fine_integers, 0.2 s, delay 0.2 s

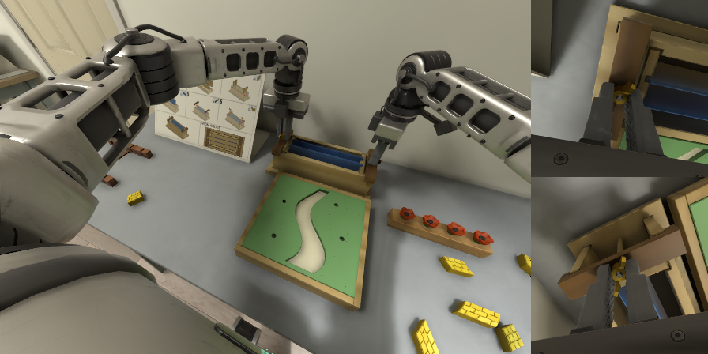R 577 -59 965, 0 -1 -100, -98 20 -1, 12. L 571 197 966, 0 0 -100, 3 -100 0, 12. Base. Head 26 47. Camera 112 35 1299, 61 30 -73, 44 -90 0
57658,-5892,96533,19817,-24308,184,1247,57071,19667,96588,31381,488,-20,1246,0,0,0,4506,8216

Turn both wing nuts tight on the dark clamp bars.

57645,-5898,96528,14359,-27888,159,4647,57075,19680,96598,30783,-6055,-14,4646,1,-1,-1,4496,8214
